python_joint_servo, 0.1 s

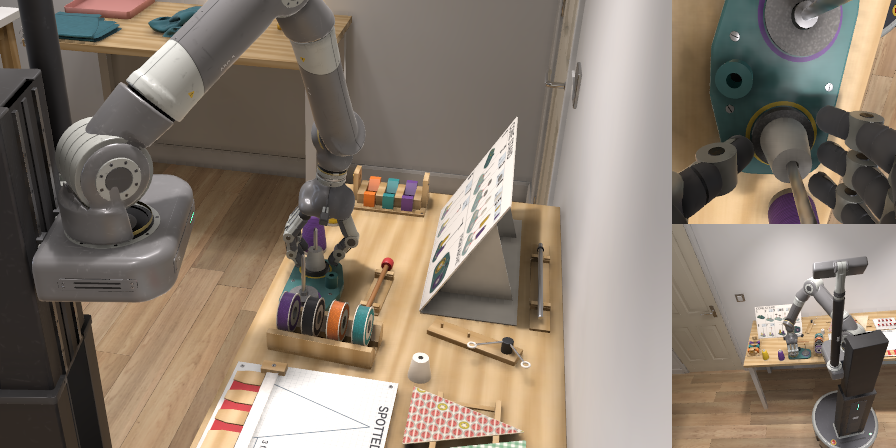R joints -33 46 13 111 -15 34 -134, 373 351 61, -15 1 -99, -98 10 15, 50, tips 0 -36 176, 30 33 178, 0 37 178, -30 33 178. Torso joints 901. Base. Camera 416 -1146 1010, 0 86 -51, 100 1 1
arm.servo_j([-0.581, 0.809, 0.231, 1.943, -0.268, 0.585, -2.333])
arm.gripper.move(0.050)
arm.move_thumb(0.000, -0.036, 0.176)
arm.move_index(0.030, 0.033, 0.178)
arm.move_middle(0.000, 0.037, 0.178)
arm.move_ring(-0.030, 0.033, 0.178)
torso.move(0.901)
base.move(0.000, 0.000, 0.000)

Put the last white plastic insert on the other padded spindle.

arm.gripper.move(0.053)
arm.move_thumb(0.000, -0.039, 0.176)
arm.move_index(0.030, 0.037, 0.178)
arm.move_ring(-0.030, 0.036, 0.178)
